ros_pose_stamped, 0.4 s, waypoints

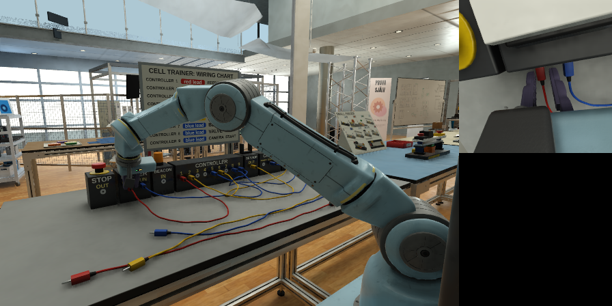R 707 332 65, 44 0 -90, 0 -100 0, 21. Base. Camera -112 507 293, 81 -56 -17, -57 -82 -1
pose: {position: {x: 0.7074, y: 0.3322, z: 0.0653}, orientation: {x: -0.974, y: -0.002, z: -0.226, w: 0.000}}
gripper: {position: 0.0207}
base: {forward: 0.0000, left: 0.0000, turn_left: 0.000}

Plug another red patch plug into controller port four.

pose: {position: {x: 0.6751, y: 0.3426, z: 0.0960}, orientation: {x: -0.973, y: -0.043, z: -0.226, w: 0.010}}
gripper: {position: 0.0247}
